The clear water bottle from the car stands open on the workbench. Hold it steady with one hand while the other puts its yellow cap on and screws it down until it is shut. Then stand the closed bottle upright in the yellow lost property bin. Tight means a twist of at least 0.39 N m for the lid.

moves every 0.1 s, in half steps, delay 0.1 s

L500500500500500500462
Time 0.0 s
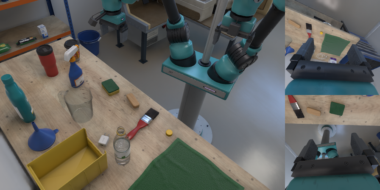C546 R475628462500600500417500556094 L582608416500600500582500443094

R499508488495498503500 L491510494500496500500
R502522470489494509500 L477526487500490500500
R504536452484490515500 L462542479500484500500
R505544439479488519500 L454552473500478500500
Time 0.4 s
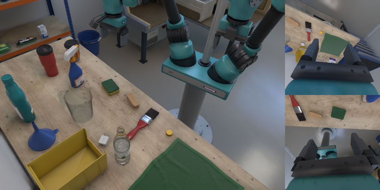C546 R475632457495600495415499553094 L579612414500600500585500447066

R505548432474486519500 L450558471500476500500
R505548432473484518500 L450558471500478500500
R507544431473482518500 L451560473500478500500
R508544428472482516500 L451562473500476500500
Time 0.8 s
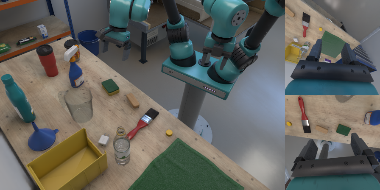C546 R476642443483595475410495544094 L568625408501600500593500463056

R508542428472482512500 L452564474500476500500
R508542428471482510500 L455564475498478501500
R509540427471482510500 L456566474498478501500
R509536430471480510500 L457566475500476500500
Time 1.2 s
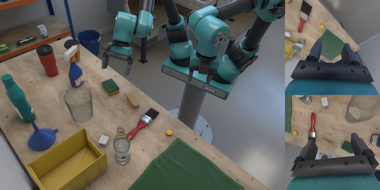C546 R478651427479586454406495532094 L558639402500600500598500480056

R509538427470480505500 L458570477500476500500
R510534428469480504500 L462570479500478500500
R510532428469480504500 L464572478500478500500
R510530428469480501500 L466574482498476501500
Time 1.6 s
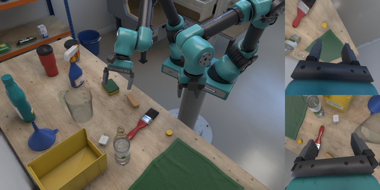C546 R480658411484573433402496519094 L549654397501600500600499498056

R510528431469480501500 L470574484498476501500
R510526431469482501500 L473578484501478502500
R511526433470480498500 L477578487501478502500
R512524435469480497500 L480578487500476500500
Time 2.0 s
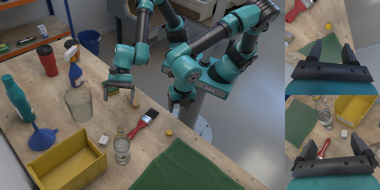C546 R483665396495556417400498505094 L542671394500600500599500516056

R510522438472482497500 L483576492500478500500
R507518442472482497500 L490574492500480500500
R508516454476484497500 L495564496498482501500
R507512464482488498500 L497550499498486501500
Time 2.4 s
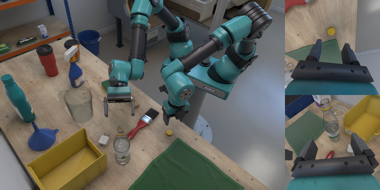C546 R485669383508538408400500491094 L539688392500600501595499532056

R505506478487494499500 L498530501500490500500
R499504491
hold
hold
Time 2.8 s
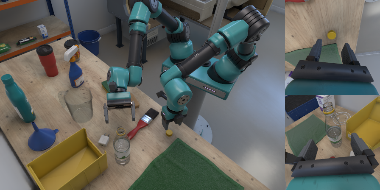C546 R486670379512531406401500487094 L539694392500600500593500537056

R501502497500500500490 L499504498500500500494
R503516479 L498530497
R504532459 L496556498
R507538445 L497564499
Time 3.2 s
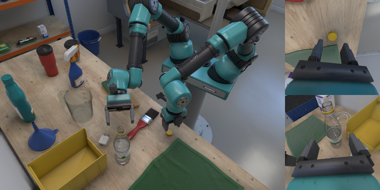C546 R486673375512531406401500487084 L539698391500600500593500537050

R508532440 L497558499498500501500
R508528440 L500544500
R506522448 L500528500
R505514461 L500512500
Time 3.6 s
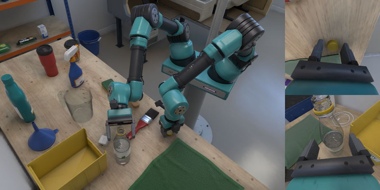C546 R488679363513531406401500487084 L538709392500600500593500537050

R504510473
R503504486
hold
hold
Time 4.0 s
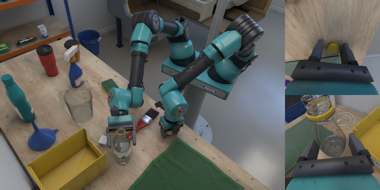C546 R489681358512531406401500487084 L538710392500600500593500537050

R498500501
R498500501500500500472 L500500500500500500460
L500500500500500500460
R500500500 L500500500500500500460
L500500500500500500462
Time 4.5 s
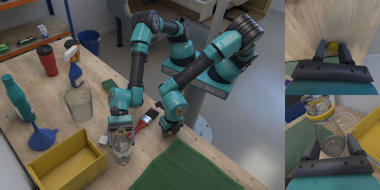C546 R489681358512531406401500487070 L538710392500600500593500537034

hold
hold
L500496500
R500500500500500500492 L499470498500490500500
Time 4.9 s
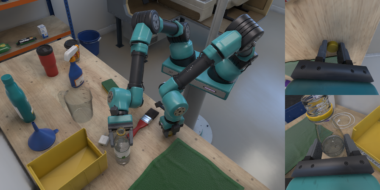C546 R489681358512531406401500487061 L538710392500600500593500537030

L497440499500480500500
L493414500500470500500
R500500500500500500504 L486400497502464499500
L482394495502464499500
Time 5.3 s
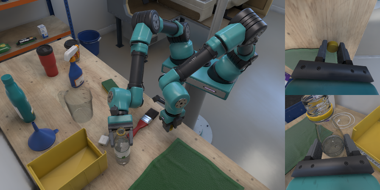C546 R489681358512531406401500487061 L537695391500600499585500553030

R503498501 L478396495500464500500
R508484504 L471396495500462500500
R516468513500502500500 L467398493500462500500
R530460528500508500500 L464400493500464500500
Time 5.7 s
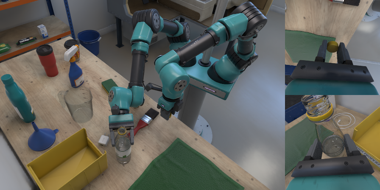C546 R490679358512531406401500487061 L531672390500600500566500575030

R546462541499514498500 L461400492500464500500
R554470548500516500500 L462410494502464499500
R559478552500516500500 L467420493502464499500
R561486553500516500500 L477434494500466500500
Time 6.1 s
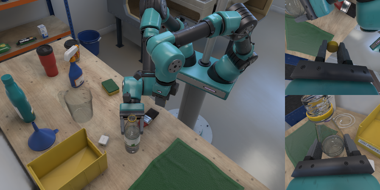C546 R500672368503531405400500497061 L524651389500600501543499590030

R561490553500516500500 L485446495500466500500
R561492553502516499500 L491466497500458500500
R557494551502516499500 L496488501499452498500
R550496543501514502500 L500500500499448498500
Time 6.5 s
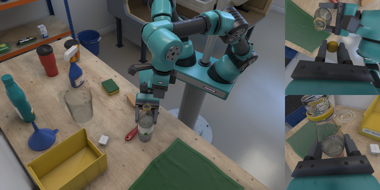C546 R513671380491531405400500509061 L521641388500600501514499599030

R539500534501510502500 L500502500500448500500
R523502521500506500500 L500500500500462500500
R508500509
hold
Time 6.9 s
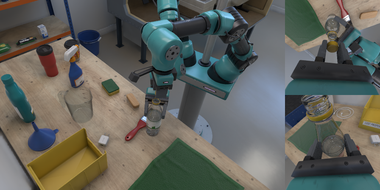C546 R520671386485531406401500516061 L521641388500600500482500598030

hold
L484510494503500493500
L472516490506500487500
L480520494506500484500
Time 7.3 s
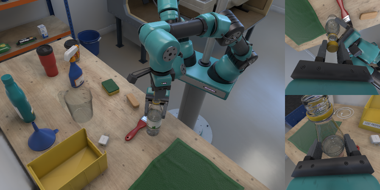C546 R520671386485531406401500516061 L518642387504600502482499598030

L497514499506500487500
L506514501503500491500
L508514502
R501498502 L508510502
